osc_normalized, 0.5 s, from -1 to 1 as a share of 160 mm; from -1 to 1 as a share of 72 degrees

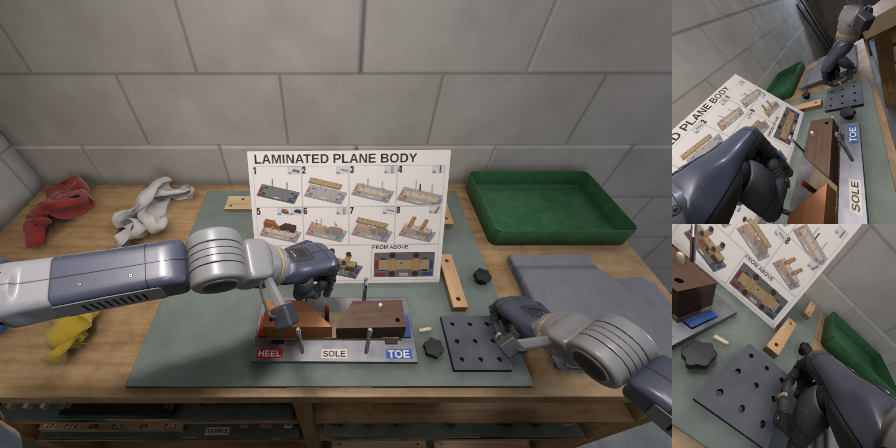R 387 -318 44, 0 0 -100, 100 7 0, 0, tips 17 36 106, 19 54 108, 7 43 67, -10 40 59, -21 40 54. L 427 18 141, 7 -16 -99, -61 78 -16, 0, tips 21 -44 80, 17 -47 124, 6 -43 74, -10 -41 66, -22 -39 60. Base. Head 0 46. Camera 113 -1 644, 69 0 -72, 0 -100 0

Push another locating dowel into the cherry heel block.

[0.009, 0.050, 0.043, 0.000, 0.000, 0.000, 0.99, 0.000, 0.000, 0.000, 0.000, 0.000, 0.000, 0.000, 0.007, -0.021, 0.001, 0.006, -0.015, -0.002, 0.005, -0.007, 0.001, 0.058, 0.021, 0.000, 0.000, 0.000, 1.00, 0.000, 0.000, 0.000, 0.000, 0.000, 0.000, 0.000, 0.000, 0.000, 0.000, 0.000, 0.000, 0.000, 0.000, 0.000, 0.000, 0.000, 0.000, 0.000, 0.000]
